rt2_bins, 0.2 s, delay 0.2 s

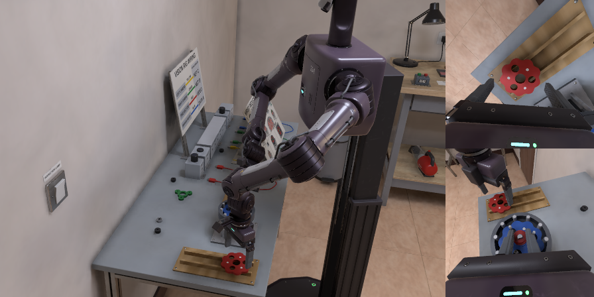R 359 44 120, 37 60 -71, 85 -52 0, 24. L 381 229 67, 0 0 -100, 42 -91 0, 109. Base. Camera 608 1370 1069, -13 -87 -47, -99 13 3

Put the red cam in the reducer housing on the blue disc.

0 128 128 128 128 128 128 255 128 128 127 128 128 128 2 128 128 128
